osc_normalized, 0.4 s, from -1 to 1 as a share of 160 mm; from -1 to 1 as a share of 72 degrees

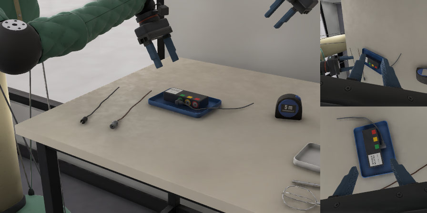R 623 248 125, 49 1 -87, 3 -100 0, 70. L 858 458 243, -61 -13 -78, 79 -10 -60, 34. Camera 1467 -790 547, -59 70 -39, 77 64 -2

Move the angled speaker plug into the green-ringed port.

done
